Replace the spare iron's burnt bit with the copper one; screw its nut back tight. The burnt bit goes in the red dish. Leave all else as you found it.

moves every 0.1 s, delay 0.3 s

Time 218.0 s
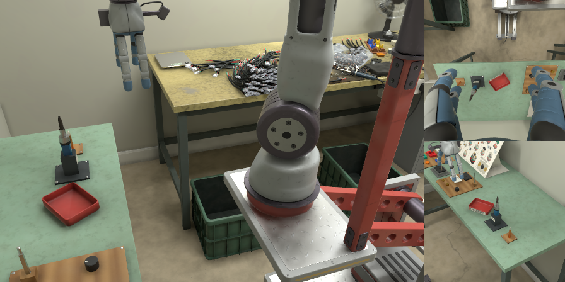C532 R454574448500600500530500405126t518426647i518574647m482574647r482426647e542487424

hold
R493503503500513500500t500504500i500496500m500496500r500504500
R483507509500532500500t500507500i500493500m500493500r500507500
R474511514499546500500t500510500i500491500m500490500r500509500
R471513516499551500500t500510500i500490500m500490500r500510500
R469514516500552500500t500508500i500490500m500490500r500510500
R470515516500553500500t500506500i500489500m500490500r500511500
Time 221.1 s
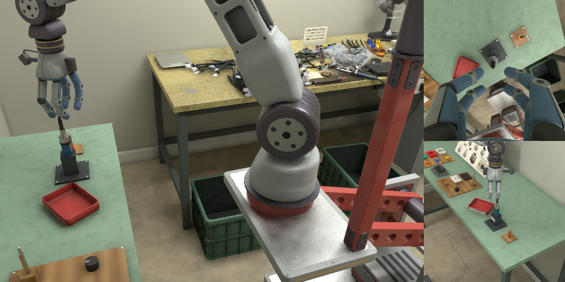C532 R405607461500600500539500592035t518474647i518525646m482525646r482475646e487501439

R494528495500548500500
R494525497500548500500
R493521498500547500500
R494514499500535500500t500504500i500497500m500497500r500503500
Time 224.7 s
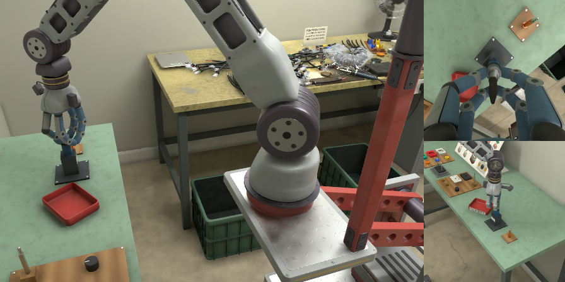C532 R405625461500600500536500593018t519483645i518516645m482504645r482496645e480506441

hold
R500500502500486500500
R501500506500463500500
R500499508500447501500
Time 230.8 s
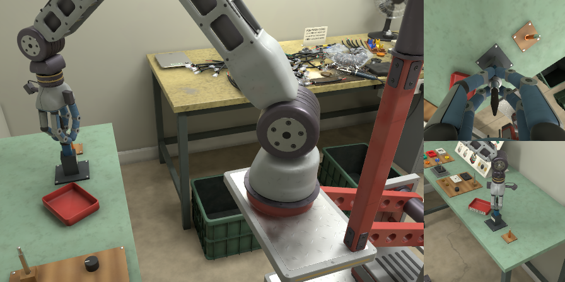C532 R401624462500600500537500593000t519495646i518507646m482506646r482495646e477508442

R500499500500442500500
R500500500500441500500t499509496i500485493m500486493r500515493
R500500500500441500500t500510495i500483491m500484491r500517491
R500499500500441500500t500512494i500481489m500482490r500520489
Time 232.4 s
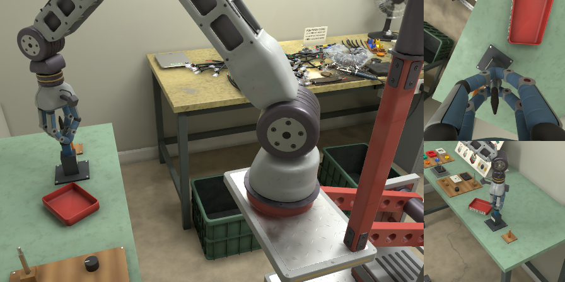C532 R401624462500600500458500409000t519499645i518505646m482503645r482496646e477508442

R501500500500440501500
R501500500501441500500t500511494i500480489m500483491r500520489
R500500500501441500500t500503497i500489494m500492496r500510494
R500500500500449500500t500492500i500503499m500505500r500496499
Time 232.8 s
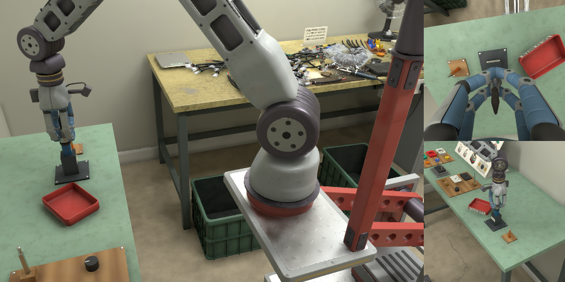C532 R401624462500600499540500408000t519499645i518506646m482503644r482496646e477508442

R500500500500470500500t499487502i500509501m500512502r500490501
Rt499487503i500512502m500514503r500489502
Rt499490502i500510502m500512503r500490502
Rt500497500i500504500m500505501r500496500
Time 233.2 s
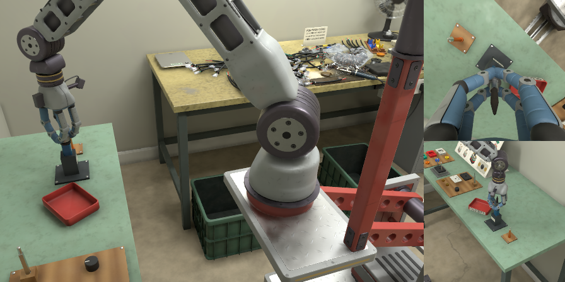C532 R400624462500600500588500452000t519492645i518507645m482506644r482492645e477508442

R500500500500504500500m500501500r500499500
R500500500500523500500t500502500i500499500m500499500
R500500500500544500500
R500500500500557500500t500501500m500499500
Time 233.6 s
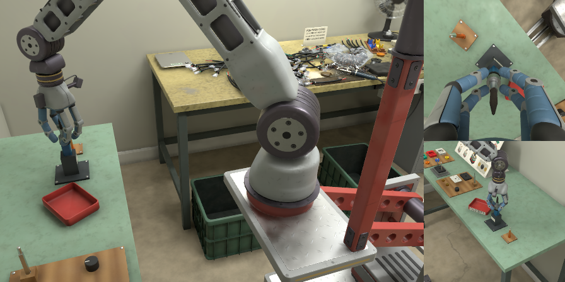C532 R401624462500600500588500452016t518484647i518516646m482516647r482484647e477508442

R500500500500559500500
R500500500499559500500
R500500500499559500500
R500500500500559500500
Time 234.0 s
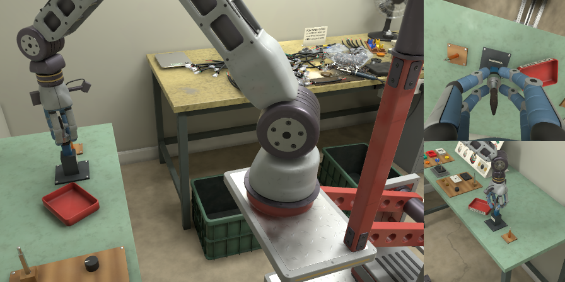C532 R401624462500600500535500407014t518485647i518515647m482516647r482484647e477508442

R500500500500559500500
R500500500500559500500
R500500500500559500500
R500500500500559499500
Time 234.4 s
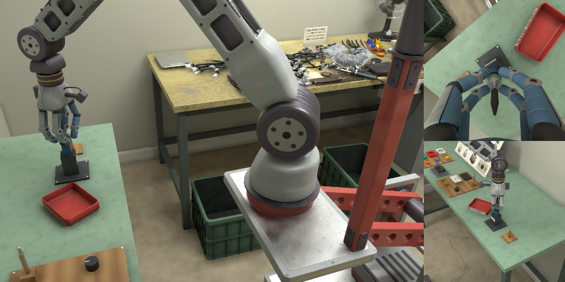C532 R401624462500600500455500411014t518485647i518515647m482515647r482484647e477508442

R500500500499559500500
R500500500499559500500
R500499500500559500500
R500500500500559500500
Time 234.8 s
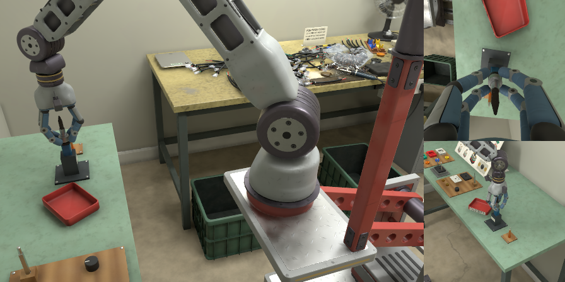C532 R401624462500600500404500473014t518485647i518515647m482515647r482485647e477508442

R500500500500559500500
R500500500500559500500
R500500500500559500500
R500500500500559500500
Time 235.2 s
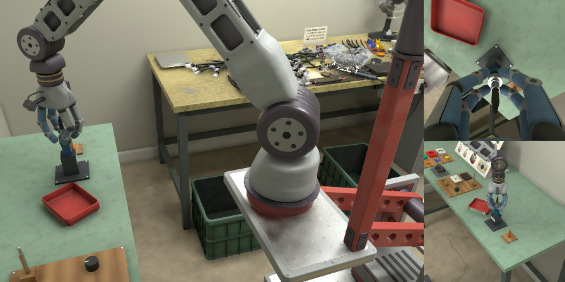C532 R401624462500600500415500553014t518485647i518515647m482515647r482485647e477508442

R500500500499560500500
R500500500499560500500
R500500500500559500500
R500500500500559499500
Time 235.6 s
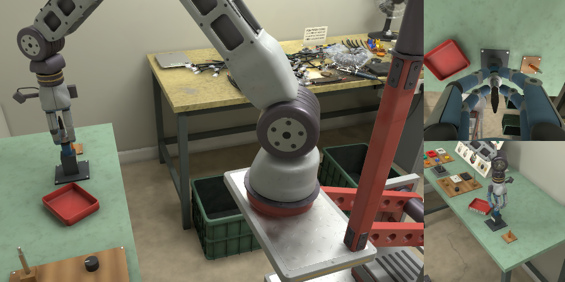C532 R401624462500600500483500599014t518485647i518515647m482515647r482485647e477508442

R500500500500559500500t500502500i500498500m500498500r500502500
R500500500500559500500t500505500i500495500m500494500r500505500
R500500500500559500500t500505500i500495500r500505500
R500500500500559500500t500505500i500495500m500494500r500506500
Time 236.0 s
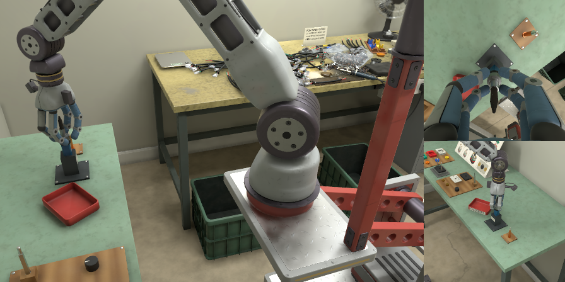C532 R401624462500600500562500579013t518486647i518515647m482515647r482485647e477508442

R500500500500555500500t500505500i500495500m500494500r500506500
R500500500500536500500t500499500i500495500m500494500r500506500
Rt500501499i500498499m500498499r500502499
Rt500509496i500490495m500489494r500511495
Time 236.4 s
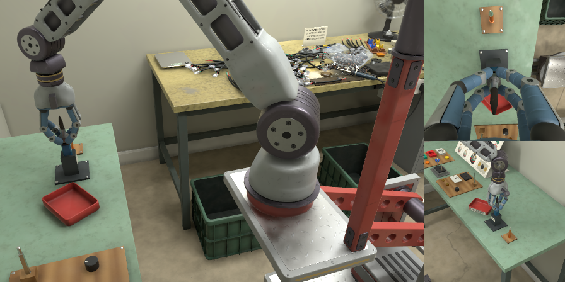C532 R401624462500600500600500509001t518492647i518509647m482508647r482491647e477508442

Rt500515494i500482491m500481490r500519490
R500500500500500500500t500517492i500479488m500478487r500522487
R500499500500490500500m500479488r500520488
R500499500500468500500
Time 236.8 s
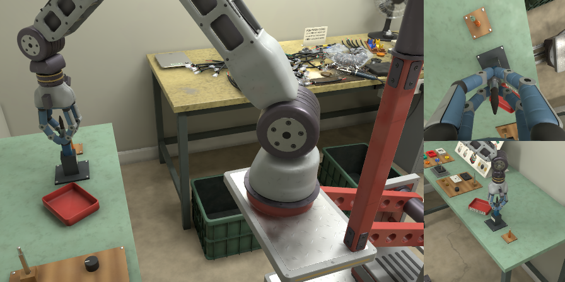C532 R401624462500600500600500497000t518495645i518504645m482504646r482496646e477508442

R500499500500449500500
R500499500500442500500
R500499500500441500500i500480489
R500500500500441500500
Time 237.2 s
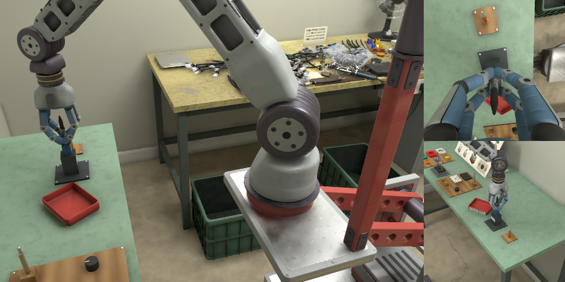C532 R401624462500600500594500535000t519495646i518505645m482504645r482495646e477508442

R501500500500441500500
R501499500500441500500m500480489
R501499500500441500500
R500499500500441500500
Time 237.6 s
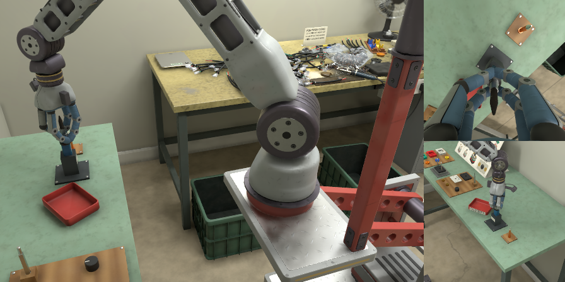C532 R400624462500600500538500593000t519496646i518505645m482503645r482495646e477508442

R500500500500440500500
R500500500500440500500
R500499500500441500500
R500499500500441500500
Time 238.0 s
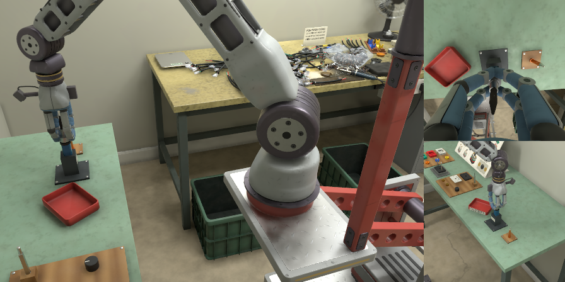C532 R400624462500600500457500590000t519496645i518505645m482504646r482494646e477508442

R501500500500441501500
R501500500500441501500
R500499500500441500500
R500500500500440500500
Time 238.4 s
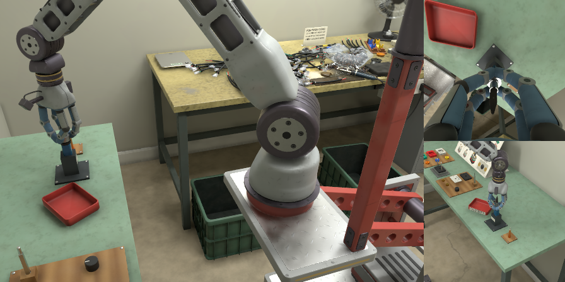C532 R400624462500600500404500529000t519496645i518505645m482503645r482495646e477508442

R500500500500440500500
R501499500500441500500r500522488
R500500500501441500500i500478488
R500500500501441500500
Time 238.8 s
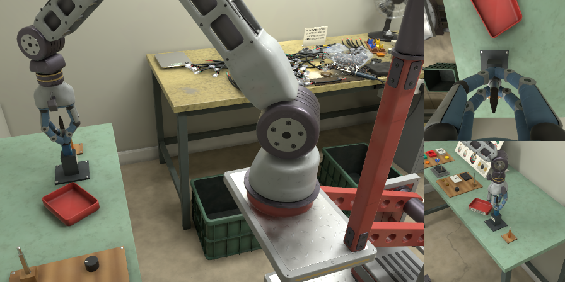C532 R400624462500600500415499448000t519496646i518506646m482504646r482494646e477508442

R500500500500441500500
R500499500500441500500
R501500500500441500500
R501500500500440500500
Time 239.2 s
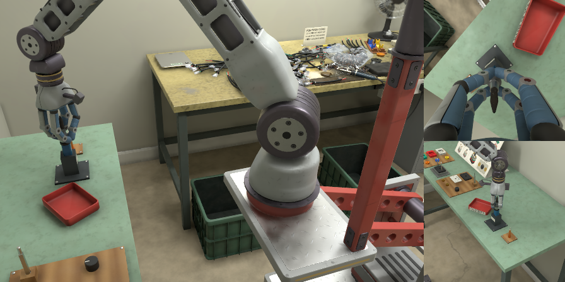C532 R400624462500600500481500402000t519496646i518506646m482504646r482494646e477508442

R500500500500440500500t500512493i500480489m500481489r500520489
R500500500500441500500t500504497i500490495m500491495r500510495
R500500500500452500500t500494500i500503499m500505499r500497499
R501499500500473500500t499489501i500510501m500511501r500491501
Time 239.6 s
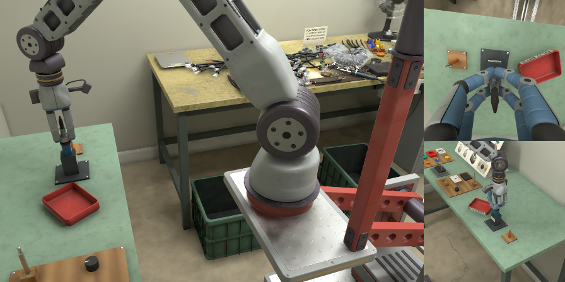C532 R400624462500600500560500420000t519496646i518506646m482504646r482494646e477508442

Rt499490502i500511502
Rt499493501m500508501r500492501
Rt500498501i500503501r500497501
R500500500500507500500m500501500r500499500
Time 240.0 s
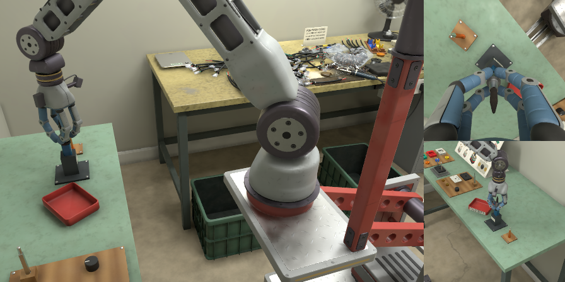C532 R401623462500600500589500454010t518487646i518512646m482512646r482488646e477508442

R499500500500528500500t500501500
R499500500500548500500
R500501500500557500500
R500500500500559500500
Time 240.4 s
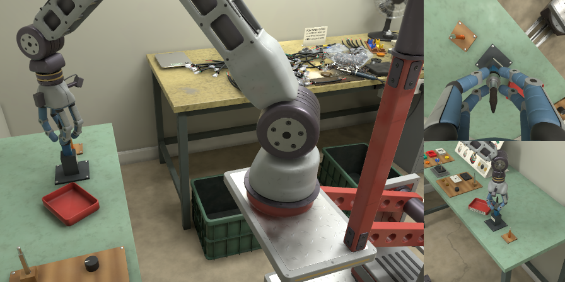C532 R401623462500600500580500441015t518485647i518515647m482515646r482485647e477508442

R500500500500559500500
R500500500500559500500
R500500500500559500500
R500500500500559500500
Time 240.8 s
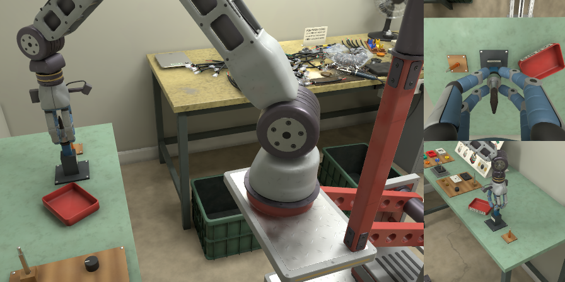C532 R400623462500600500512500401014t518485647i518515647m482515646r482485647e477508442

R500500500500559500500
R500500500499559500500
R500500500499559500500
R500500501500559500500
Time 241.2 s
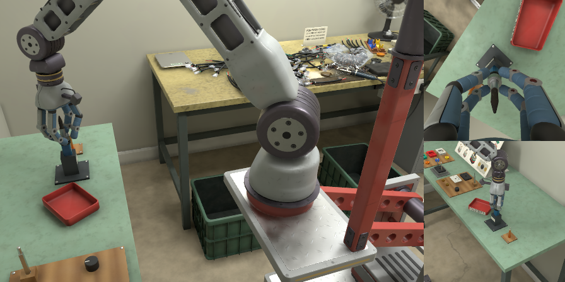C532 R401624462500600500434500425014t518485647i518515647m482515646r482485647e477508442

R500500500500559499500
R500500500500560500500
R500500500500560500500
R500500500500559500500
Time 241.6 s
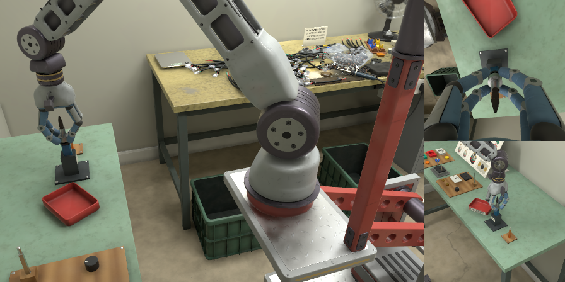C532 R401623462500600500400500498014t518485647i518515647m482515646r482485647e477508442

R500500500499559500500
R500500500500559500500
R500500500500559500500
R500500500500559500500
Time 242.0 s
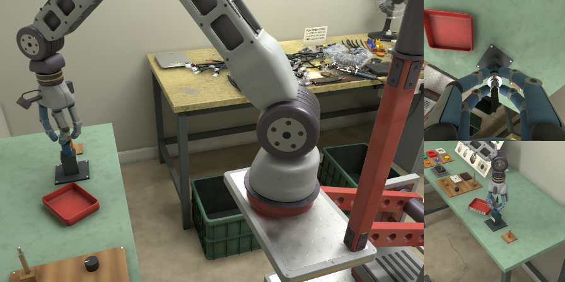C532 R400624462500600500431500573014t518485647i518515647m482515646r482485647e477508442

R500500500500559500500
R500500500500559500500
R500500500500559500500
R500500500500559500500t500503500i500497500m500498501r500503500
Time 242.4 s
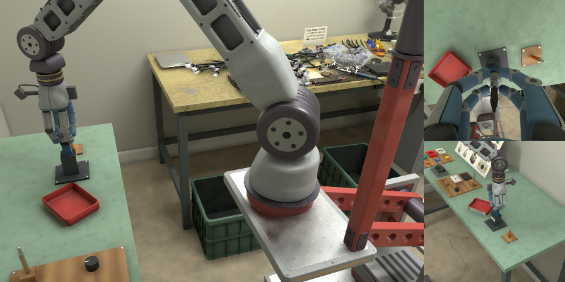C532 R401623462500600500508500600014t518485647i518515647m482515646r482485647e477508442

R500500500500559500500t500505500i500494500m500496501r500505500
R500500500500559500500t500505500m500495500r500505500
R500500500499560500500t500505500i500494500m500494500r500505500
R500500500499553500500t500505500i500494500m500494500r500505500
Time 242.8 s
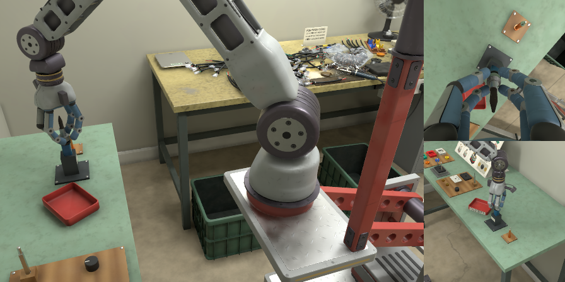C532 R400624462500600500579500561009t518488647i518513647m482513647r482487647e477508442

R500500500500532500500t501500500i500494500m500494500r500505500
Rt500504498i500494497m500494497r500505498
Rt500509495i500488493m500488493r500512494
Rt500512494i500485491m500485491r500515491
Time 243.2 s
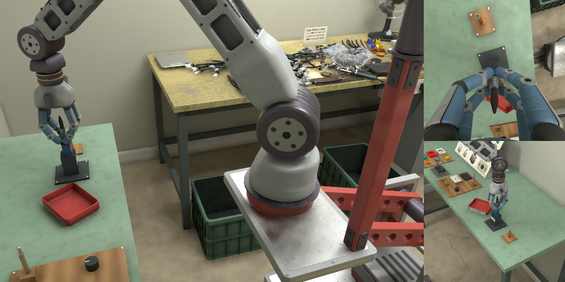C532 R400623462500600500600500497000t518492647i518507647m482507647r482492647e477508442

R500500500500493500500t500513495i500484492m500484492r500517492
R500499500500472500500t500512495i500484492m500484492r500516492
R500499500500452500500i500483492m500483492r500517492
R500499500500443500500t500512494i500482491
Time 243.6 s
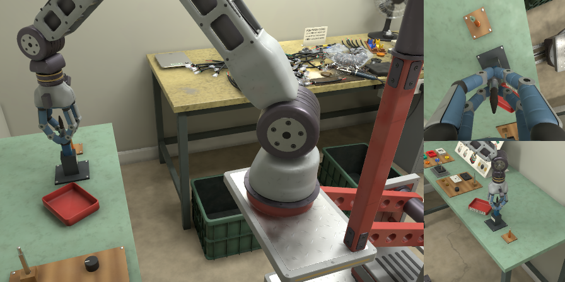C532 R401624462500600500600500499000t519494646i518505646m482505646r482494646e477508442

R500500500500441500500t499513493i500481489m500482490r500519490
R500500500500441500500t499515493i500478488m500480489r500521489
R500499500500441500500t499515492m500479488r500522488
R501499500500441500500
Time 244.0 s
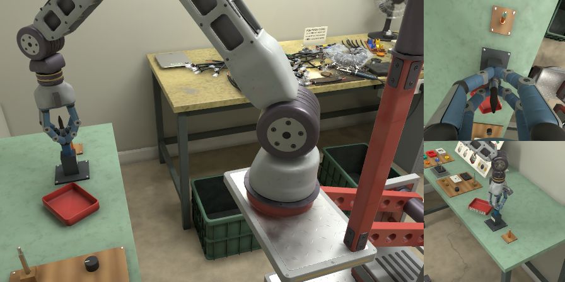C532 R400624462500600500575500566000t519495646i518505646m482505646r482494646e477508442

R501500499500440500500
R501500499500440500500
R500500500500441500500
R500499500500441501500
